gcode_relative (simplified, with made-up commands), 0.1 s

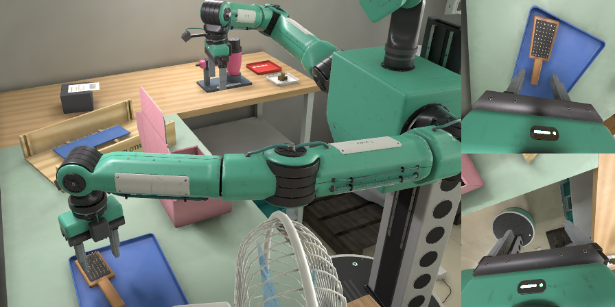R 402 -416 207, 0 0 -100, 0 -100 0, 110. L 824 165 90, -1 0 -100, -95 -32 1, 55. Base. Camera 781 902 733, -26 -82 -50, -95 31 -1

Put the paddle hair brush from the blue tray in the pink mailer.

T2 G91 G1 X0.0 Y-0.1 Z-9.8
